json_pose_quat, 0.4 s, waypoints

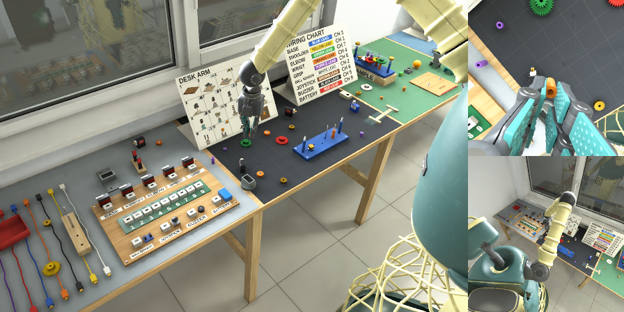R 730 -226 176, 0 0 -100, -100 -8 0, 12. Base. Camera 380 804 1017, 28 -69 -66, -93 -37 0
{"arm": {"position": [0.730, -0.226, 0.176], "rotation": [0.002, -0.733, 0.680, 0.001], "gripper": 0.012}, "base": [0.000, 0.000, 0.000]}

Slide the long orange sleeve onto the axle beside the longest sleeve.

{"arm": {"position": [0.730, -0.225, 0.176], "rotation": [0.001, -0.733, 0.680, 0.000], "gripper": 0.002}, "base": [-0.075, 0.007, -0.190]}
